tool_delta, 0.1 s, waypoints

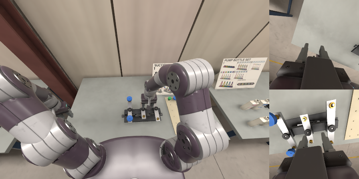R 91 621 347, 0 100 -1, 100 0 5, 50. L -430 595 259, 0 100 0, 94 0 34, 40. Base. Camera 784, 0 78 63, 100 0 0

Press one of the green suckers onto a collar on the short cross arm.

R516526503500500500500 L500500500500499501500 B499500500
